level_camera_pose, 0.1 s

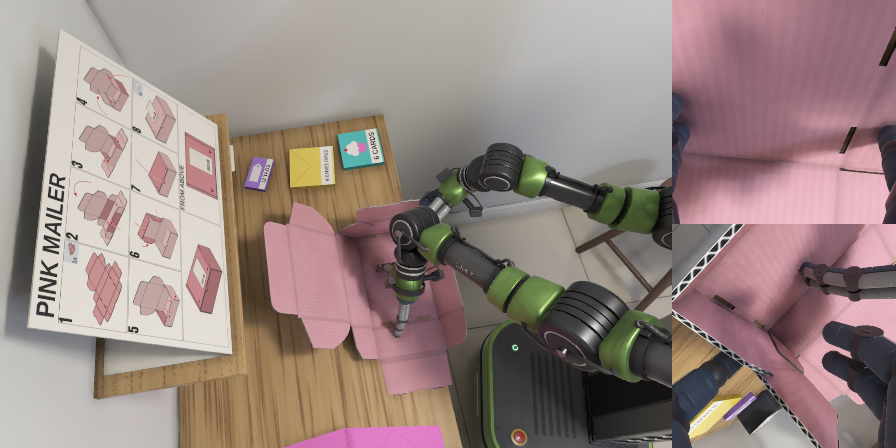R 123 1062 510, -73 58 -36, -10 -61 -79, 53, tips 0 -35 146, 12 35 147, -12 34 147. L 65 1129 346, -23 97 -2, 16 2 -99, 126, tips 0 76 145, 12 -75 146, -12 -74 147. Base. Camera 1966, -5 90 43, 100 5 0
R531766378427558464490439421053t500500500i500500500m500500500 L516782336477597498516502401126t500500500i500500500m500500500 B500500500

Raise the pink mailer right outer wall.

R529766382425557466479431431050t500502499i500501500 L517784336477597499515502401119t500492504i500502501
